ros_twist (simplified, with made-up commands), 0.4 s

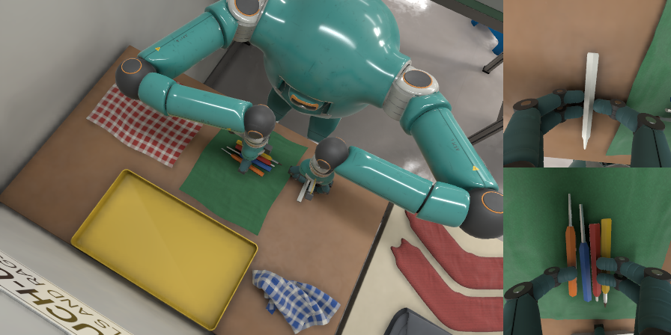R 366 -45 815, 0 0 -100, -100 0 0, 24, tips 0 -21 129, 12 20 131, -12 20 130. L 347 129 799, 1 1 -100, 8 -100 -1, 10, tips 0 16 129, 12 -11 130, -12 -12 130. Base. Camera 670 58 1669, -31 -10 -95, -48 87 7

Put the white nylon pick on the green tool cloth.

right_twist: {linear: {x: 0.000, y: 0.000, z: 0.000}, angular: {x: 0.00, y: 0.00, z: 0.00}}
right_gripper: {position: 0.024}
right_thumb: {thumb_x: 0.000, thumb_y: 0.000, thumb_z: 0.000}
right_index: {index_x: 0.000, index_y: 0.000, index_z: 0.000}
right_middle: {middle_x: 0.000, middle_y: 0.000, middle_z: 0.000}
left_twist: {linear: {x: 0.000, y: -0.001, z: 0.000}, angular: {x: 0.00, y: 0.00, z: 0.00}}
left_gripper: {position: 0.000}
left_thumb: {thumb_x: 0.000, thumb_y: -0.003, thumb_z: -0.001}
left_index: {index_x: 0.000, index_y: 0.003, index_z: -0.001}
left_middle: {middle_x: 0.000, middle_y: 0.003, middle_z: -0.001}
cmd_vel: {linear: {x: 0.000, y: 0.000}, angular: {z: 0.000}}
